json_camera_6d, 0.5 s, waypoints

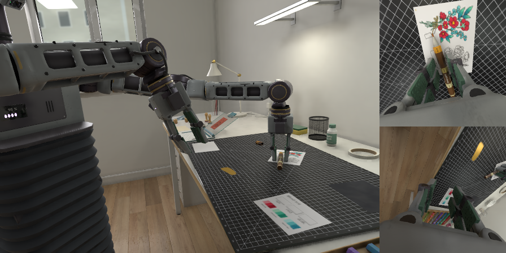R 5 38 599, 46 87 19, 81 -50 32, 40. L 330 102 854, 9 97 23, 92 1 -39, 27. Camera 346, -8 -97 -22
{"right": {"position": [0.005, 0.038, 0.599], "rotation": [-0.369, -0.005, 0.929, 0.805, -0.501, 0.317], "gripper": 0.040}, "left": {"position": [0.330, 0.102, 0.854], "rotation": [0.381, -0.249, 0.890, 0.921, 0.013, -0.390], "gripper": 0.027}}

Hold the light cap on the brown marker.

{"right": {"position": [0.032, 0.040, 0.629], "rotation": [-0.232, -0.049, 0.971, 0.792, -0.590, 0.159], "gripper": 0.040}, "left": {"position": [0.330, 0.101, 0.854], "rotation": [0.381, -0.244, 0.892, 0.921, 0.014, -0.389], "gripper": 0.027}}
